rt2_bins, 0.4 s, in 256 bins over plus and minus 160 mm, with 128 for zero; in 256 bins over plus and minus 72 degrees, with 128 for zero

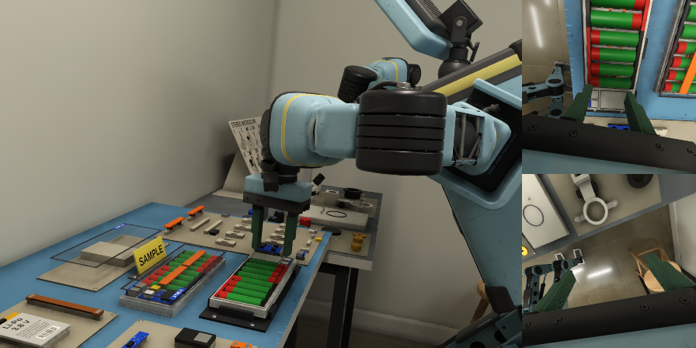R 305 -545 205, 0 0 -100, 0 -100 0, 110. L 376 363 57, 0 0 -100, 100 -2 0, 50. Base. Camera 81 1151 341, 38 -91 -18, -91 -40 9

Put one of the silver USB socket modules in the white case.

0 128 128 128 128 128 128 0 119 81 134 128 129 59 204 128 128 128
